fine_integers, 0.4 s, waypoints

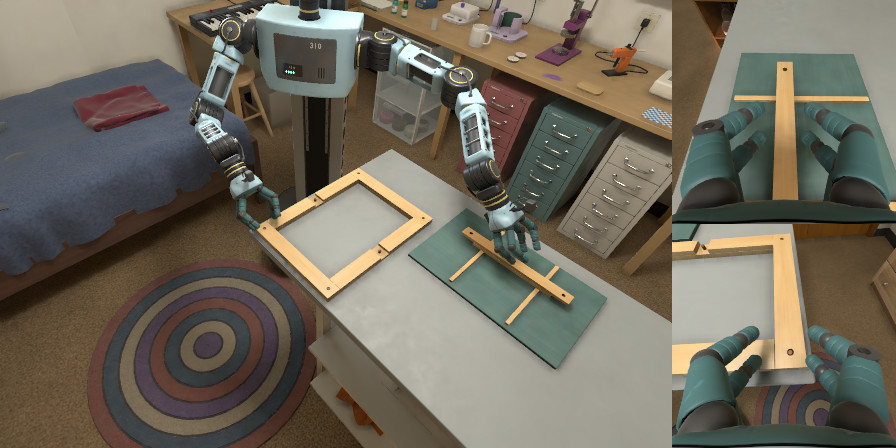R 601 -4 844, 48 61 -63, 77 -64 -4, 50, tips 19 -33 131, 19 33 131, -19 33 131, -19 -34 131. L 611 667 879, 48 61 -63, 79 -61 1, 40, tips 19 28 131, 19 -28 131, -19 -28 131, -19 28 131. Base. Camera 1304 294 1625, -68 -10 -73, -17 98 3
60069,-400,84367,-22977,-10537,-10708,4981,1857,-3330,13126,1857,3271,13090,-1857,3317,13098,-1857,-3439,13134,61075,66749,87929,-22803,-11199,-10943,4005,1862,2814,13080,1857,-2810,13096,-1857,-2773,13090,-1857,2806,13122,0,0,0

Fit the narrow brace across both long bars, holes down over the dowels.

60448,-545,83000,-23189,-10791,-10902,4965,1857,-3270,13062,1857,3314,13078,-1857,3325,13092,-1857,-1536,12933,61607,66602,85580,-22811,-11186,-10905,4003,1863,2811,13027,1857,-2800,13048,-1857,-2741,13041,-1857,2777,13067,1,1,0
